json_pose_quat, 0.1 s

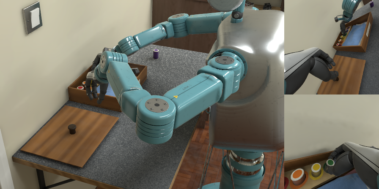R 687 -53 54, 38 33 -86, 71 -71 4, 23, tips 15 29 125, 21 66 125, 4 67 126. L 513 264 153, 10 0 -99, -85 51 -9, 18, tips 15 -31 124, 21 -64 125, 4 -64 125. Base. Camera -25 1221 845, 31 -79 -53, -93 -37 1
{"right": {"position": [0.687, -0.053, 0.054], "rotation": [0.082, -0.890, -0.374, -0.249], "gripper": 0.023, "thumb": [0.015, 0.029, 0.125], "index": [0.021, 0.066, 0.125], "middle": [0.004, 0.067, 0.126]}, "left": {"position": [0.513, 0.264, 0.153], "rotation": [0.046, -0.492, 0.869, -0.025], "gripper": 0.018, "thumb": [0.015, -0.031, 0.124], "index": [0.021, -0.064, 0.125], "middle": [0.004, -0.064, 0.125]}, "base": [0.000, 0.000, 0.000]}

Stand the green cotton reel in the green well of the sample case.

{"right": {"position": [0.687, -0.053, 0.055], "gripper": 0.025, "thumb": [0.015, 0.027, 0.125], "index": [0.021, 0.068, 0.125], "middle": [0.004, 0.069, 0.126]}, "left": {"gripper": 0.019, "thumb": [0.015, -0.030, 0.124], "index": [0.021, -0.064, 0.126]}}
